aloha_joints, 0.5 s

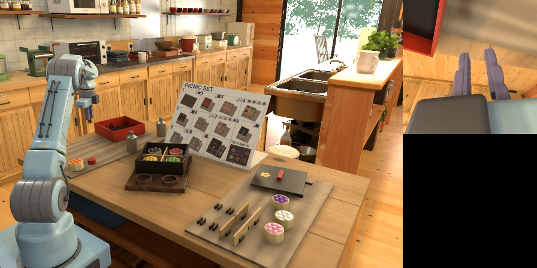R joints -37 43 6 62 -31 90 81, 539 406 124, 0 0 -100, -90 -43 1, 18. Torso joints 402. Base. Camera -310 -752 563, 78 52 -36, 56 -83 2
[-0.650, 0.755, 0.109, 1.080, -0.538, 1.567, 1.409, 0.25, 0.402, 0.000, 0.000, 0.000]

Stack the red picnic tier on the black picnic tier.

[-0.688, 0.841, 0.078, 0.949, -0.542, 1.620, 1.495, 0.25, 0.402, 0.000, 0.000, 0.000]
